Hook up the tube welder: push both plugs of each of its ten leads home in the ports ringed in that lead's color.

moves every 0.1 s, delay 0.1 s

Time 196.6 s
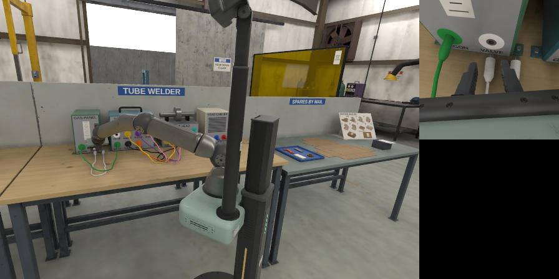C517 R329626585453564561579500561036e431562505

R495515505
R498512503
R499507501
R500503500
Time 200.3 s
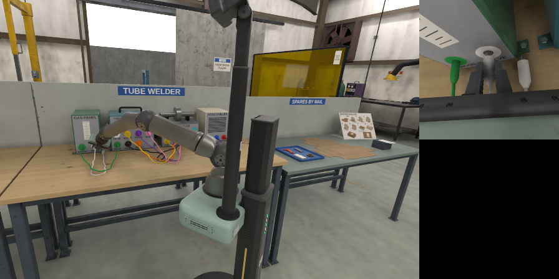C517 R327623589441558556580542542016e433559509

R497500508
hold
hold
R497500508502501501500
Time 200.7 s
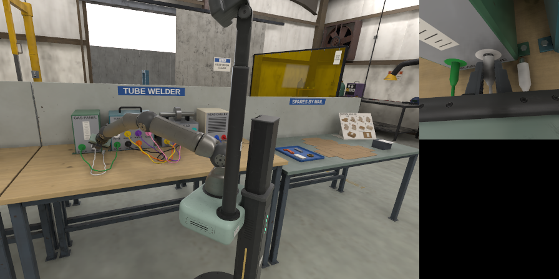C517 R327623589440558555580542542016e433560510

R497500511
R496500513
R496500515502501501500
R497500513
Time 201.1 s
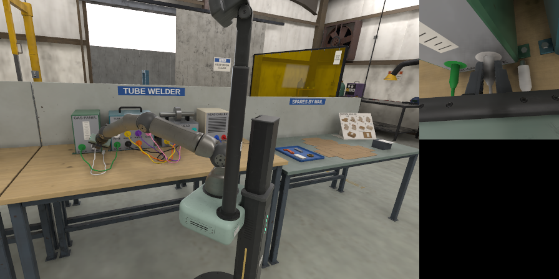C517 R326623590441558556581542542016e433561510

hold
hold
R498500506501500501500
R499500501500500500515
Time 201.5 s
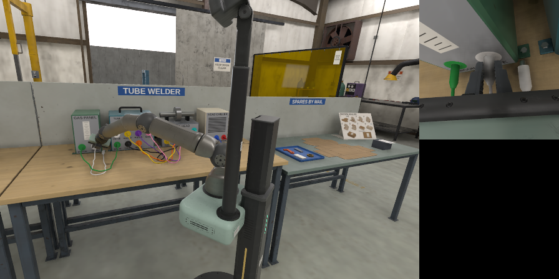C517 R326623590441558556581542542016e432562510

R500500500
hold
hold
R501499499
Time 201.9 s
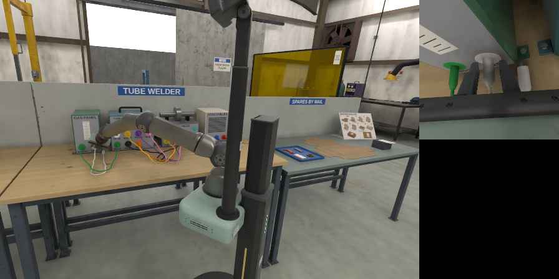C517 R326623591441558556581542541031e432561510

R504496496
R507491491
R509486487500499497500
R510484484501498492500
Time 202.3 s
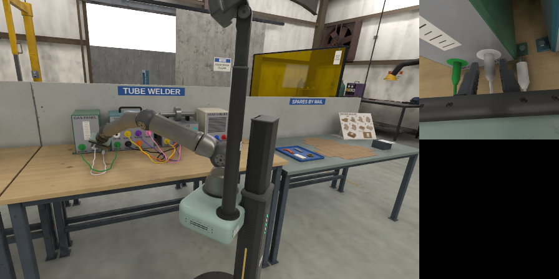C517 R329620587442559556581540542031e434555506

R513485485502496488500
R517489489502495485507
R519496501501494483500
R517505511501494483500
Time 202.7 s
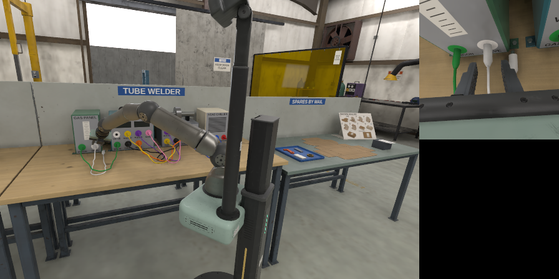C517 R335615583450567555584524548038e436547504

R513514516502495483500
R508519513502495484500
R503518509501496490500
R502514506501499496500
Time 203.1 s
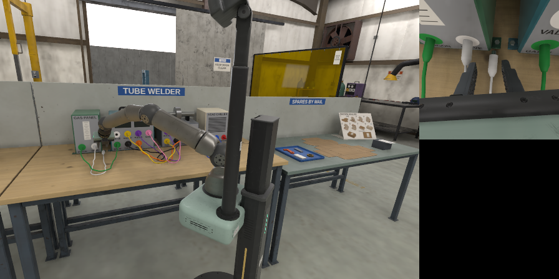C517 R340622589463576553583501556038e436553512

R500508501
R499503499500500499500
hold
hold
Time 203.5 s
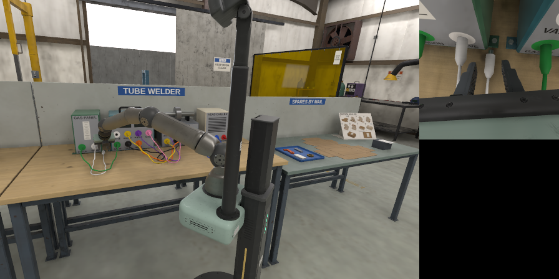C517 R340624589465577553583500556038e435555513

R500500500
hold
R500500501
R499503502
R498507503
R496512505
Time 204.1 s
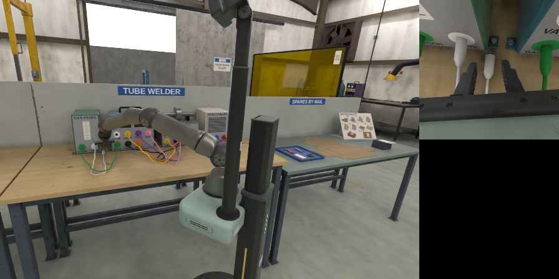C517 R340625590464577553583500556038e435556513

R496516506
R497515505
R498512503
R499508501
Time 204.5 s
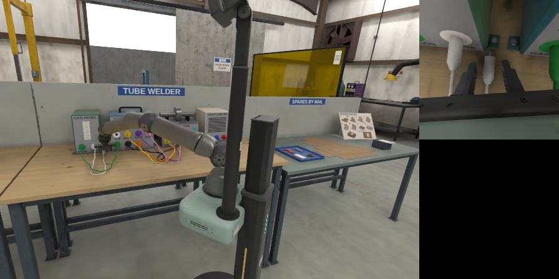C517 R338631592465577553583500556038e434562515

R499504500
hold
hold
R500500500500500500462
hold
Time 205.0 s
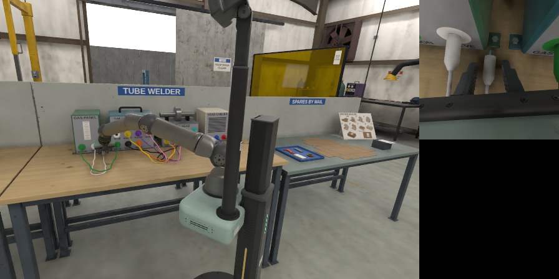C517 R338633592464577553583500556038e434564516

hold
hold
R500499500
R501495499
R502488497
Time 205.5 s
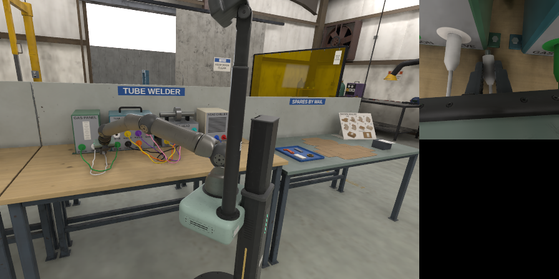C517 R338633592464577553583500556016e434564516

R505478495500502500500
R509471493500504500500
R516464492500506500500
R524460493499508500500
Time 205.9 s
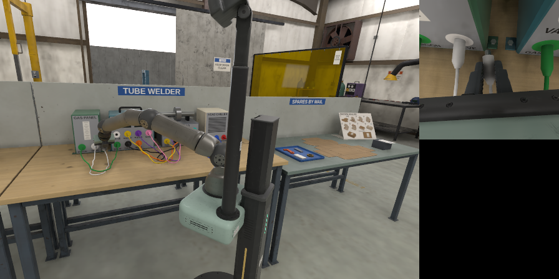C517 R340624590466577554585500553017e435556512

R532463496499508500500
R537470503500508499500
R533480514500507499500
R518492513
